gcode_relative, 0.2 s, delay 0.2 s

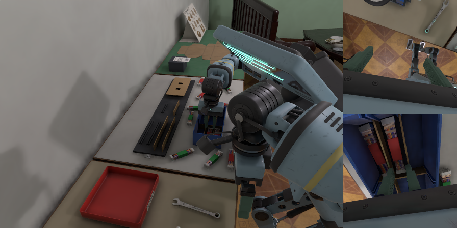R 390 -254 47, -1 -1 -100, 100 -9 -1, 25. L 314 357 330, 0 0 -100, 0 -100 0, 110. Base. Camera 387 749 781, 15 -82 -55, -99 -16 -4

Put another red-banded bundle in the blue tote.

T1 G91 G1 X0.1 Y0.1 Z17.9
